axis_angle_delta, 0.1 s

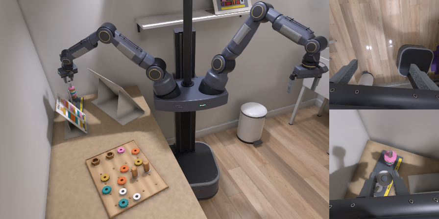R -123 -793 1029, -39 -30 -87, -61 79 0, 33. L 387 497 1120, 0 0 -100, 0 -100 0, 110. Base. Camera 1331 -228 1730, -82 4 -57, 8 100 -5

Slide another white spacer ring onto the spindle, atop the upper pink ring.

right position: -3.5 -1.3 -0.3; rotation: -0.96 0.26 0.05 0.2; gripper: 2.4
left position: 0.0 0.0 0.0
base: 0.0 0.0 0.0
